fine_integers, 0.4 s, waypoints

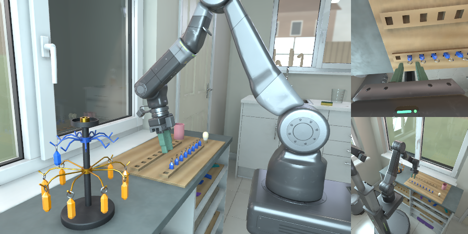R 477 -78 94, -25 2 -97, -6 -100 0, 32. Base. Camera 153 710 381, 34 -92 -19, -93 -36 3
47670,-7769,9406,-31028,923,4017,3232,0,0,0

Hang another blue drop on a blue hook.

46354,-7727,4426,-31051,1015,4063,3231,1,11,-1
